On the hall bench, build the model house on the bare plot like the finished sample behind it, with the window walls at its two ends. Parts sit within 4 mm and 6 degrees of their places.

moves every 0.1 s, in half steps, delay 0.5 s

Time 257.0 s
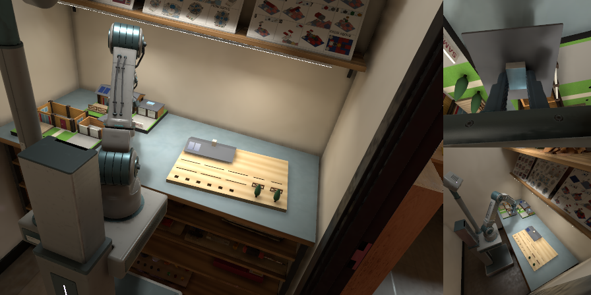C534 R397680559471595513460500408023e434571488

R491518502e487510510
R500514500
R502508499
hold
R500500500
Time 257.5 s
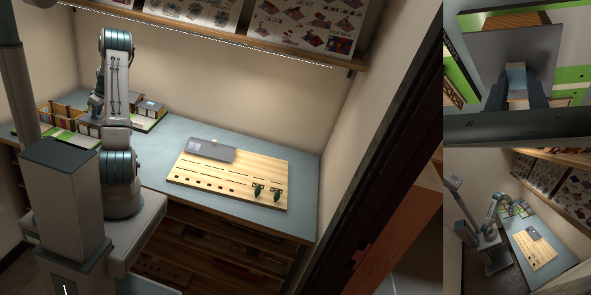C534 R378684561470595509473500404023e426577493

hold
hold
hold
R500502500
R500504500503500500500
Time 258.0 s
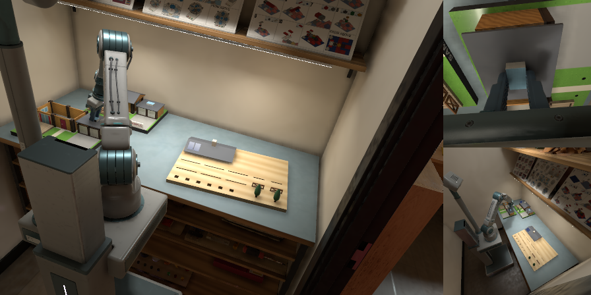C534 R377687561470595509472500404023e425577494

R500506500
R502506499
R502508499
R500508500
R500508500
hold
R500502500
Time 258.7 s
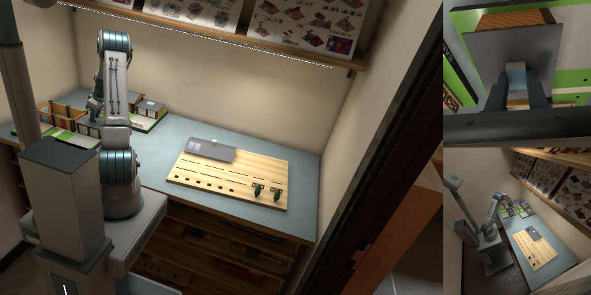C534 R377688561470595510472501404023e425578494

hold
hold
hold
R500500500500500500518
hold
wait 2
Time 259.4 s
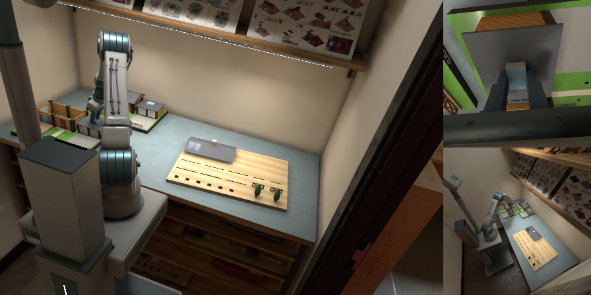C534 R377690561470595510472501404023e425579495

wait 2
R502488499
R504476499
R526468498500508500500
R552464499499516498500
R579470495497522500500
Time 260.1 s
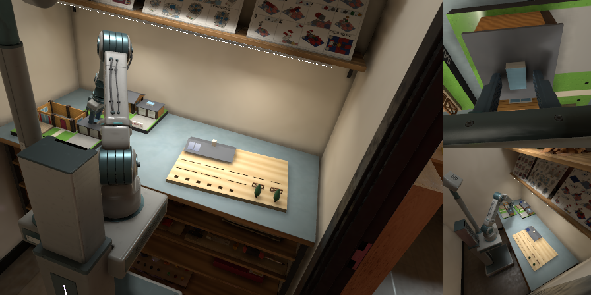C534 R377690561470595510472501404041e425579495

R598478494497528500500
R608486494496532498500
R610490492496532498500
R611496494496532498500
R611498494496534498500
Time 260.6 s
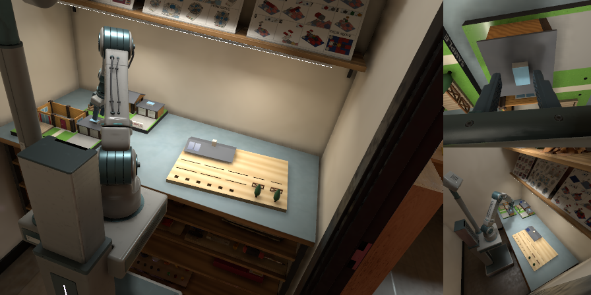C534 R387682560471595512463501407041e430573489

R609498495496534498500e521488484
R608500494498532497500
R610502492498532497500
R612502493496532498500
R611504491496532498500
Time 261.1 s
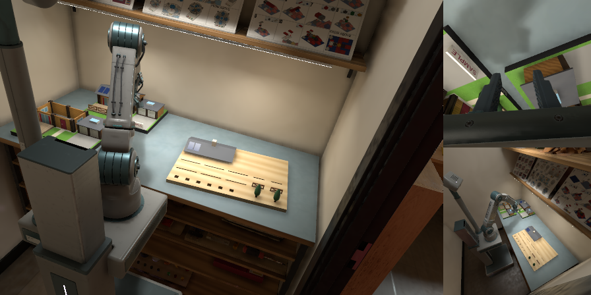C534 R417680558477596517437498423041e439567483

R608506494496532498496
R608504494496532498500
R611504494498534497500
R611506491498532497500
R608506491496532498500
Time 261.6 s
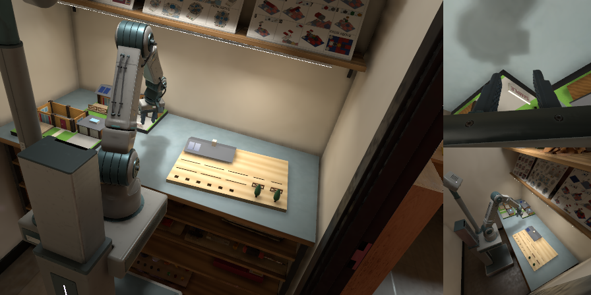C534 R446680556484597520416497445041e446565480

R610506492496532498500
R610506492498532497500e523516518
R610506492499532498500e524518519
R608508491497532500500
R606508490496532498500
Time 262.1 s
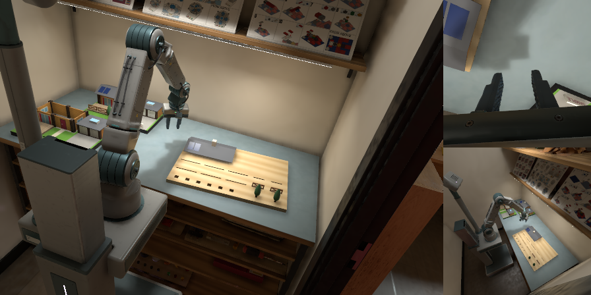C534 R476682554492598521404498473037e454567482

R597508492498530497500
R581508494498524497500
R565508493499520498500
R545510496499514498500
R526508498500508500500
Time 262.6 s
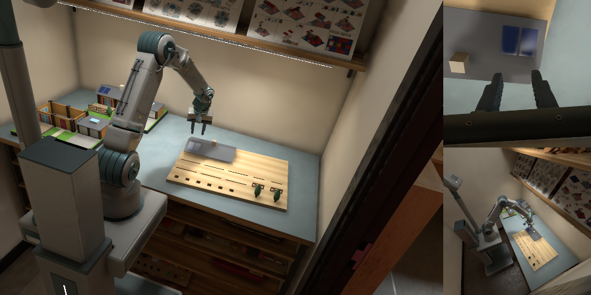C534 R505684552499598519400498503037e462573487

R512508499
R504506499
hold
hold
hold
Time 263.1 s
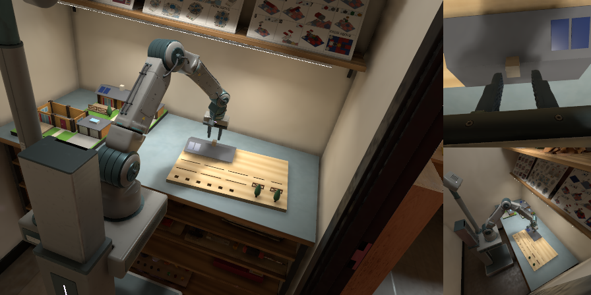C534 R520686551503598517402499520037e468577491

hold
R500512500
R498524501499500498500
R498528501
R498524501502500499500
R500516500
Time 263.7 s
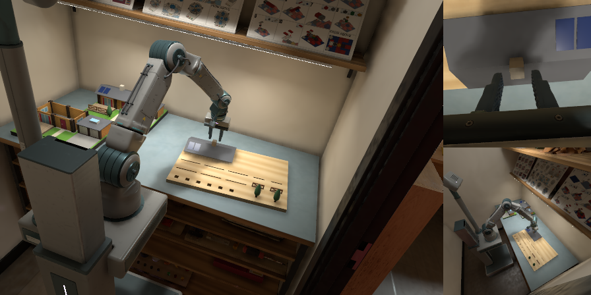C534 R521687551503598518402499520037e469578491

R500510497
hold
hold
R500500500500500500463
hold
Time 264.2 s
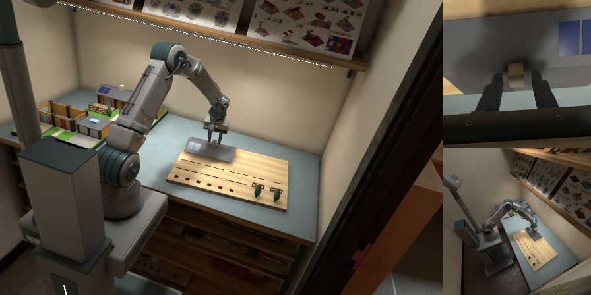C534 R521692551504598518402500520037e470580493

hold
hold
hold
hold
R496488501
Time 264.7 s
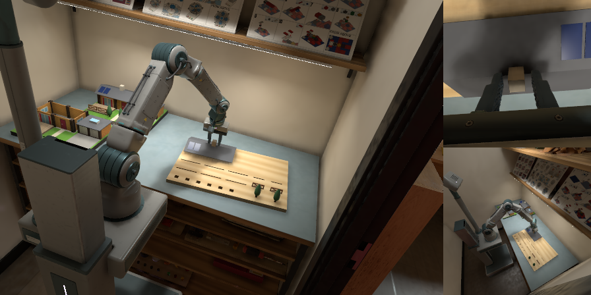C534 R521693551504598518402500520020e470580493

R487476502
R461464505
R433460508500502500500
R411464512
R400470513
R397474513
R394478512
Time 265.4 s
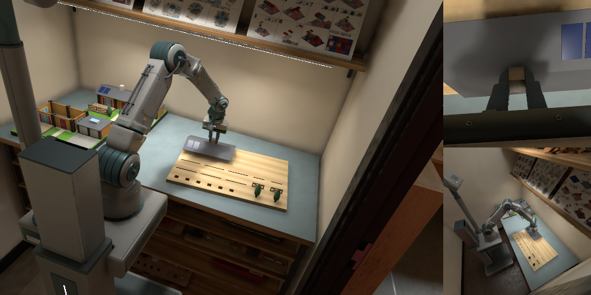C534 R517689551504598518402500520019e467578491

R394480512500502500500e436484485
R394482512e436486485
R394484512e442488483
R394484512
R394486512500502500500
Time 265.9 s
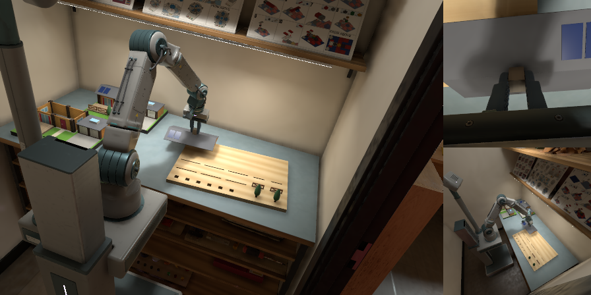C534 R491681555504598518402500521019e451570487

R392486514
R394488512
R395486514501500502500
R395488514
R394490512500502503500
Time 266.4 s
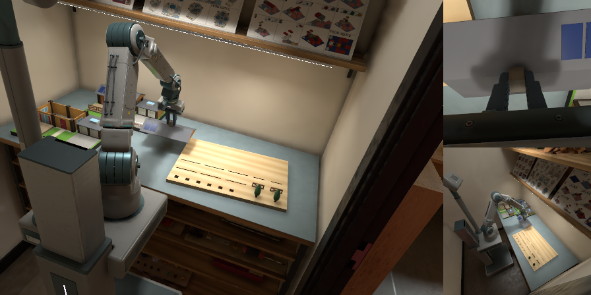C534 R462677558505598518403501522019e435567483

R394490512
R394488512
R394488512500500500500
R392490514502502499500e442518496
R392492514
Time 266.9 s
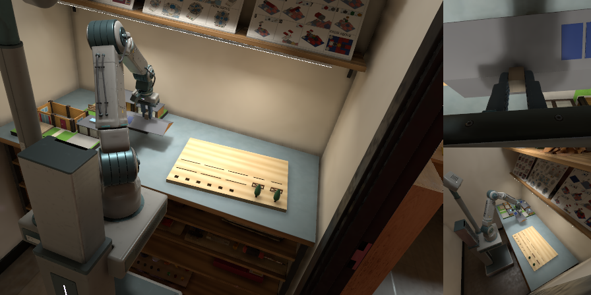C534 R434674562504598518403500524019e422568480

R393492511
R394490512
R394492512
R394494512498502501500
R394492512
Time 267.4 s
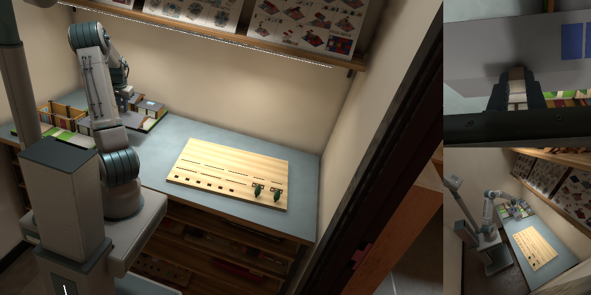C534 R405672565505598518403501525019e408572479

R394492512501502502500
R393494511
R393498511
R395500514
R404502512
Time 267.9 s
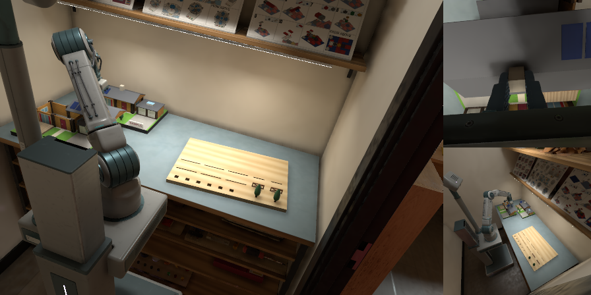C534 R376670569506598517403501526019e396580481

R414504509
R432506506501502502500
R451512505
R474516502
R491518502
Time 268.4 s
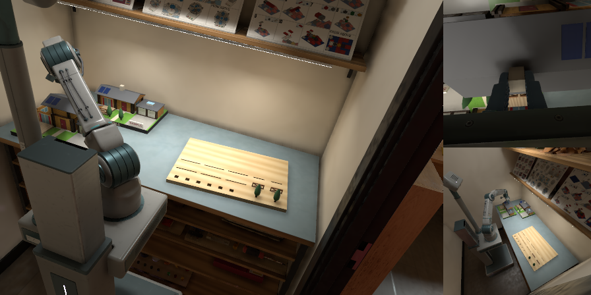C534 R348669572506598517404501527019e385594486

R500512500
R500506500
R500502500
hold
hold
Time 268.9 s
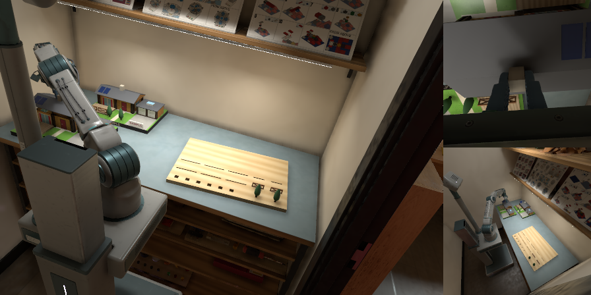C534 R337673573505598518404500528019e380604489

hold
R502498499
R504500499499500498500
R504502499
R503506500
R502506499e495504496
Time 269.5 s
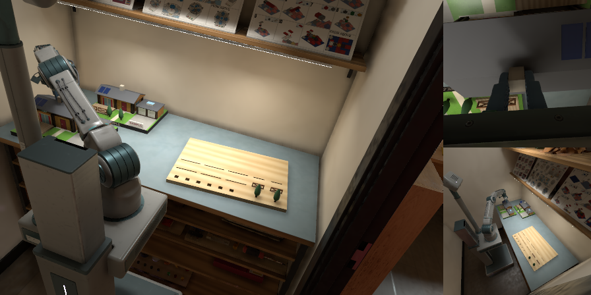C534 R337674573505598518404500528019e380605490

R502508499e494504495
R502508499
R501508502
R500508500
R500506500
hold
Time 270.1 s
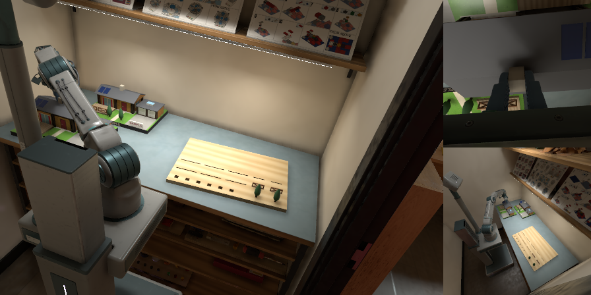C534 R337676573506598517404501528019e379606489

R502500499
hold
hold
R502500499500500500517
hold
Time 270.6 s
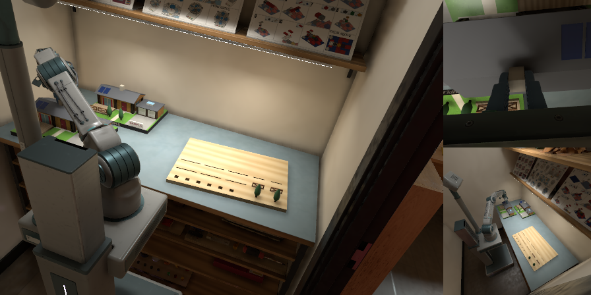C534 R337678573506598517404501528019e379606489

hold
R500500500
hold
hold
R500486500
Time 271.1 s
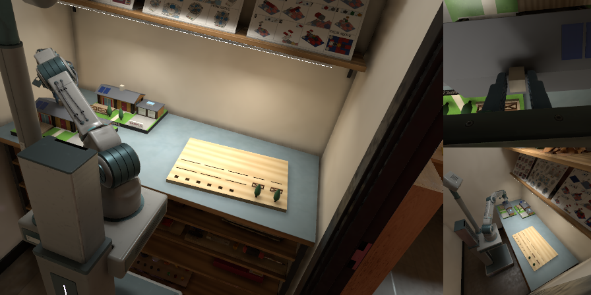C534 R337678573506598518404501528036e379606489

R502472499
R512460496500498500500
R527456492499494498500
R555460483499488498500
R582470473500484500500
R599480465500482500500
R603490464499480498500
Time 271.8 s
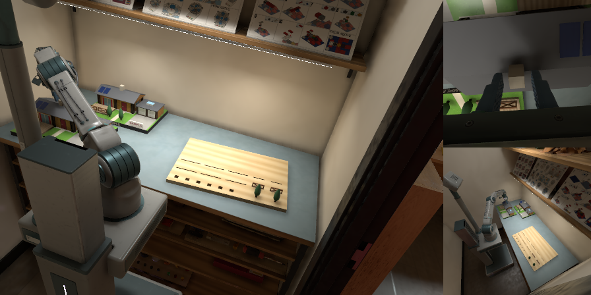C534 R338674573506598518404501528036e380604488

R605498466496478498500
R605502466497478500500
R606502465499480498500
R605504463499480498500e554454475
R603508464499480498500
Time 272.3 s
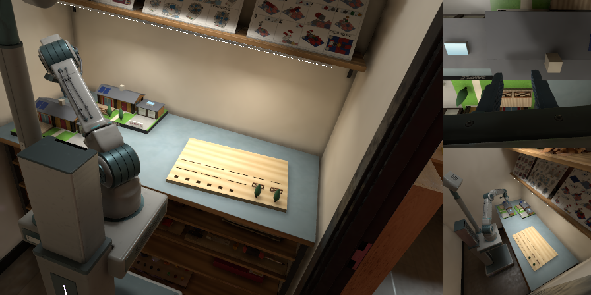C534 R357666567504598518401501515036e391583479

R605508466499480498500
R606508465498480497500
R603510464496480498500
R603512464497478500500
R605512466499478498500
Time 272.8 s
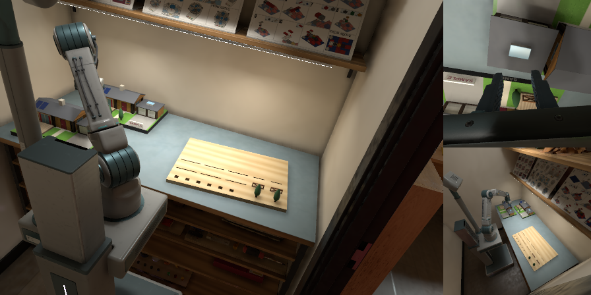C534 R385668557501599517400502494036e407568472

R606512465499480498500
R603512464499480498500
R603514464497480500500
R605514466497480500500e540494493
R605514466499478498500e536496495
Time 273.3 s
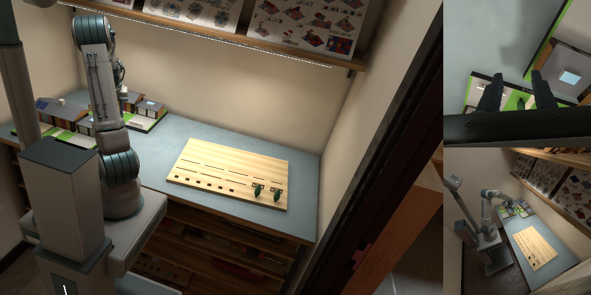C534 R413671548498599515403502474036e423561468

R603514464499478498484
R605516463499480498500
R606516465499480498500
R605516466499478498500
R603516464499478498500
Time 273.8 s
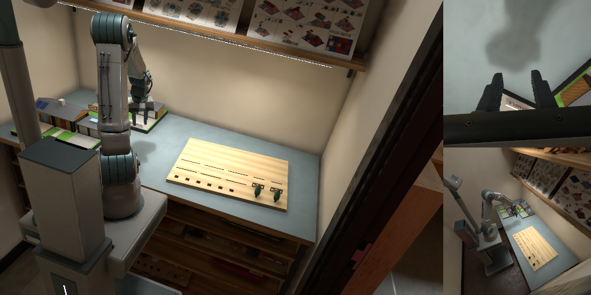C534 R441674538496599514410502457036e436558465

R602516463499478498500
R603516464496480498500
R603516464496480498500e543514520
R605518466499478498500e544516519
R603518464499478498500e550518517
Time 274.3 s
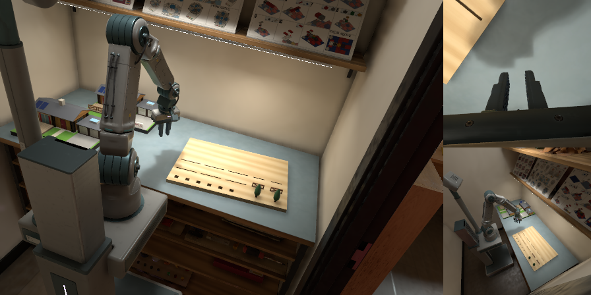C534 R469679529494599512420503440020e448559466

R603516464499478498500e556520515
R603516464499478498500e558520514
R603518464499480498500e562524513
R603518464499480498500e563528510
R603518464499480498500e563532507
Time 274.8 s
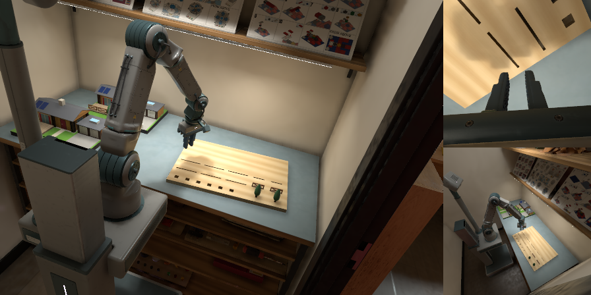C534 R496683519493599509434502425020e461562471

R603518464499478498500e566534505
R603518464499478498500e568536504
R603518464500480500500e568540501
R601518464500480500500
R599520465499480498500
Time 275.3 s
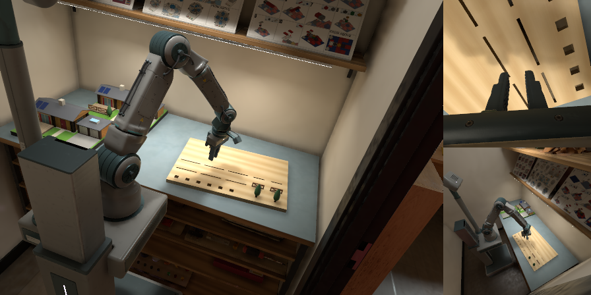C534 R524688509492599506450502414020e477569474

R594520469499482498500
R581518474499484498500
R563514477499486498500
R541512484
R526510491502496499500
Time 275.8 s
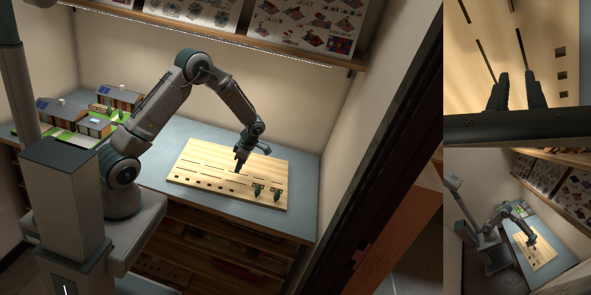C534 R552692500491600504468501405020e496581473

R513508498
R504506499500498500500
hold
hold
hold
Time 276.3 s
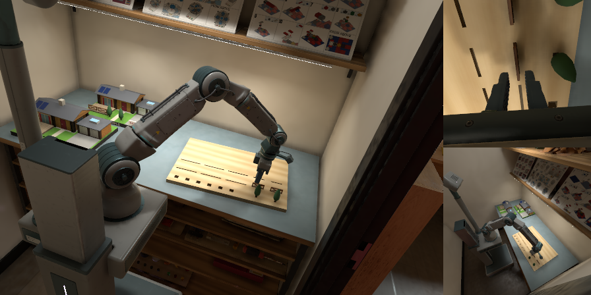C534 R570697494491600502479500402020e507589471

R500512500
R500524500
R499528498502500499500
R497522500
R497514500
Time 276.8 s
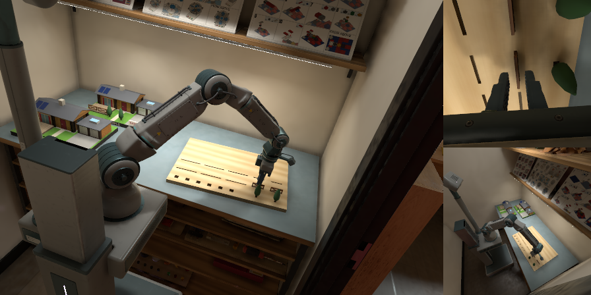C534 R571698494491600502480500402020e507590471

R501508502
hold
hold
R500500500500500500479
hold
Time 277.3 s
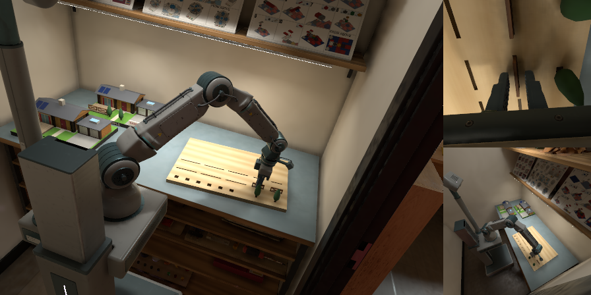C534 R570703493492600503480501402020e509592471

hold
hold
hold
hold
R500490500
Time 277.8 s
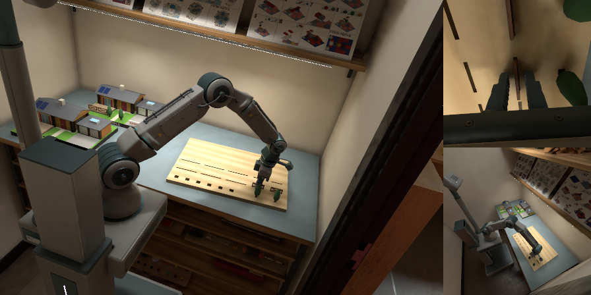C534 R571704494492600503480501402005e509593471

R497480500e488490504
R488472501
R472468506
R446468511
R418474517
R403480521
R397482523501502502500
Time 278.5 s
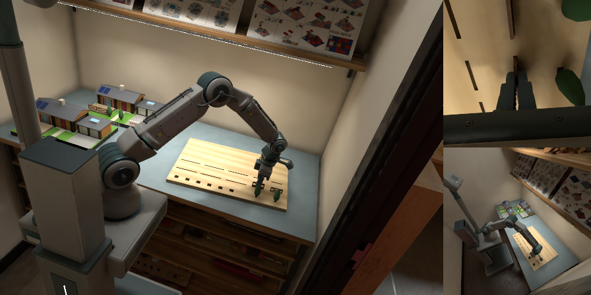C534 R570701493492600503480501402003e507591472

R394486522
R394488522e436458501
R396490521500500500500e436462501
R396492521502502499500e439466496
R394494522e442468493
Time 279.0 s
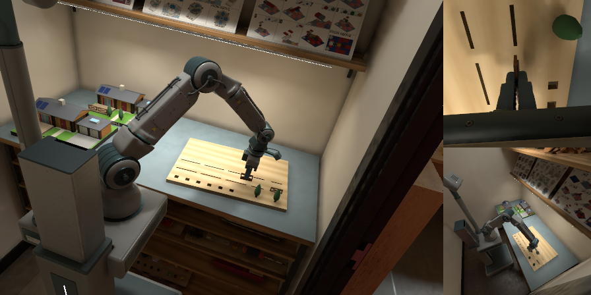C534 R551694498492600503480501402003e493577471

R394494522501500502500e444472492
R394494522501500502500e447476493
R396494521e447478490
R394494522501502502500e448480491
R394496522
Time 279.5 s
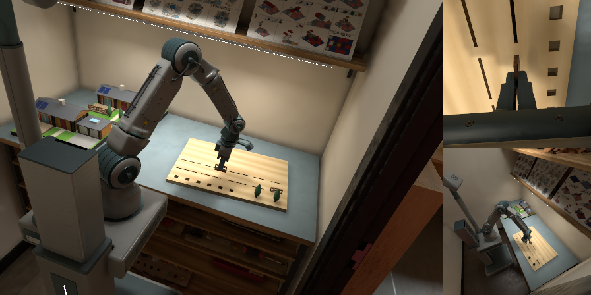C534 R523692503493600505479503402003e476567471

R394496522
R394496522503500500500
R394496522
R394498522
R394498522500502500500
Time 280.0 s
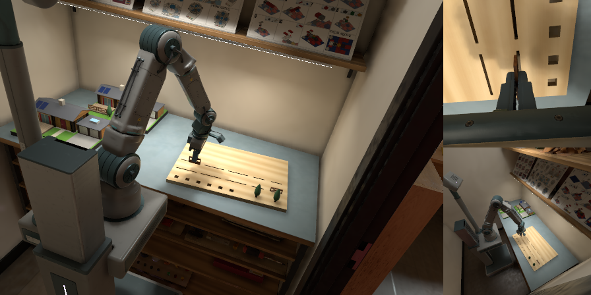C534 R494690510492600506478504403003e462561468

R394498522
R394498522503500500500
R394498522503500500500
R394498522
R394498522501502502500
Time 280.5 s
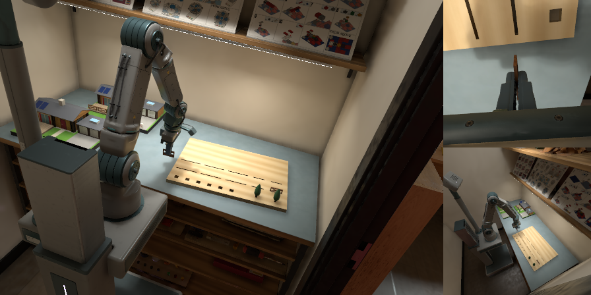C534 R465690516492599507477505403003e450559467

R394500522
R394500522e446508508
R393500521503500500500
R393500521
R396498521
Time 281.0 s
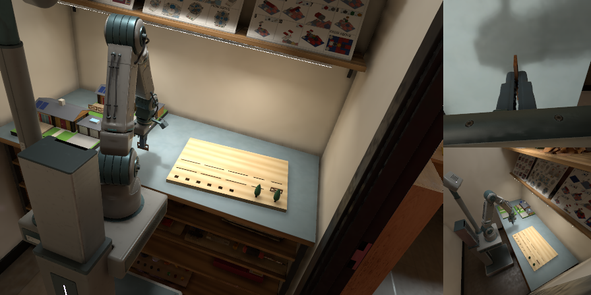C534 R437689522493599508477506403003e438559468

R396500521501502502500
R394500522
R394500522
R394500522
R394502522503500500500
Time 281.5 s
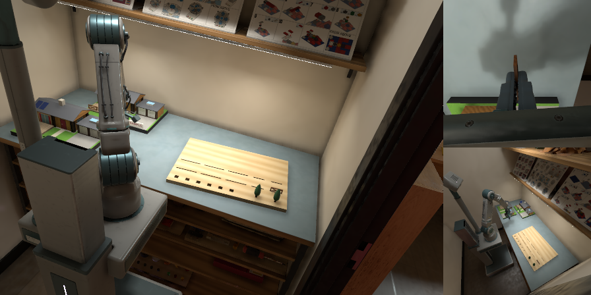C534 R408689527493599510476507403003e424562471

R396502521e436530505
R394502520
R393502521501502502500
R394502522
R396502521503500500500
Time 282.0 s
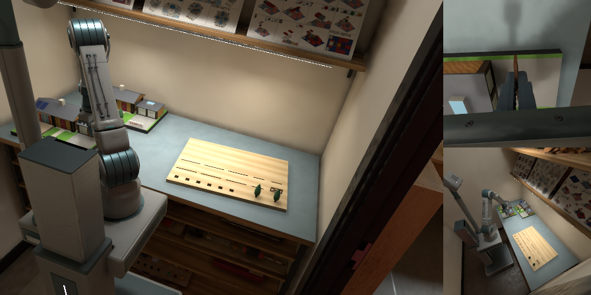C534 R380689534492599510475508404003e409569474

R396502521503500500500
R394504522
R394506522501502502500
R396508521e442568509
R398508522503500500500
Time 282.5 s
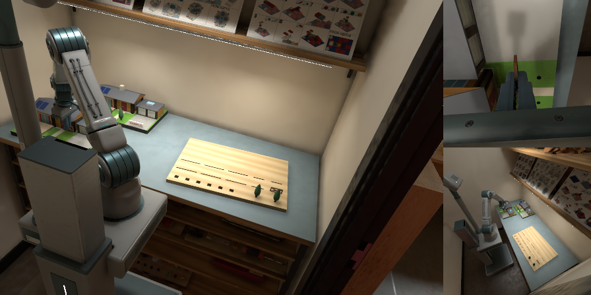C534 R351690539493599511474509404003e392579476

R406508518
R418510517
R437512513
R454514509
R476514505
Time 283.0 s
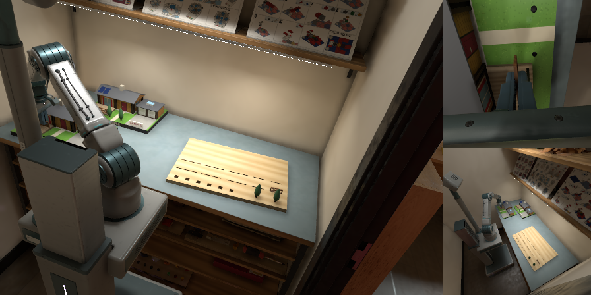C534 R323691545493599512473510404003e377597479

R492516503501500502500
R498512501
R500508500
hold
hold
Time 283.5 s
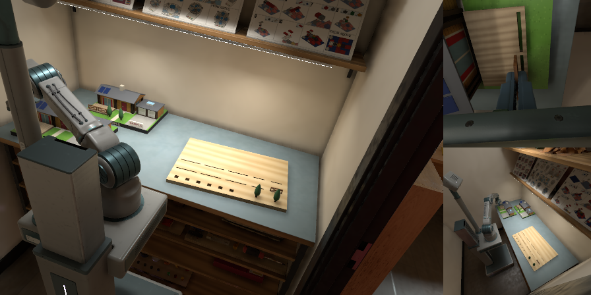C534 R305694549493599514473511404003e370613483

hold
R500500497
R498502494
R498502494500502500500
R498504494
